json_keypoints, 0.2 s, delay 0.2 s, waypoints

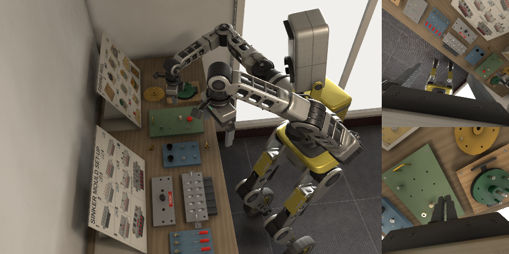R 328 -495 900, 0 0 -100, -63 -78 0, 6. L 446 40 1303, 0 0 -100, 0 -100 0, 110. Base. Camera 861 649 2166, -31 -58 -76, -86 50 -3
{"right": {"points": [327.3, -495.5, 1020.1, 336.0, -484.8, 900.2, 319.3, -505.4, 900.1]}, "left": {"points": [446.1, 40.7, 1422.9, 446.3, -24.5, 1303.0, 446.2, 105.5, 1302.8]}, "base": [0.0, 0.0, 0.000]}

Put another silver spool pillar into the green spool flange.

{"right": {"points": [269.9, -553.6, 1010.1, 276.6, -546.3, 890.1, 263.6, -562.1, 890.2]}, "left": {"points": [445.1, 40.8, 1422.9, 445.4, -24.4, 1303.0, 445.4, 105.6, 1302.8]}, "base": [-0.1, 0.0, 0.001]}
